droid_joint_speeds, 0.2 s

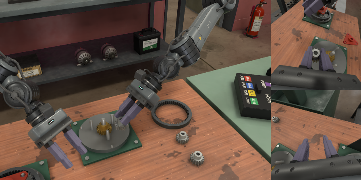R joints 6 54 -38 98 -18 -13 -132, 496 -268 129, 62 40 -67, 55 -84 0, 42. L joints 29 25 -72 88 -26 -11 -148, 399 -99 120, 17 -79 -59, -98 -22 0, 23. Torso joints 617. Base. Camera 944 -290 658, -74 32 -60, 40 92 0

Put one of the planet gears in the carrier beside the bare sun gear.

[0.00, 0.01, 0.00, 0.00, -0.01, 0.00, 0.00, 0.56, 0.13, -0.32, -0.15, -0.28, -0.13, 0.09, -0.10, 0.80, 0.000, 0.000, 0.000, 0.00]
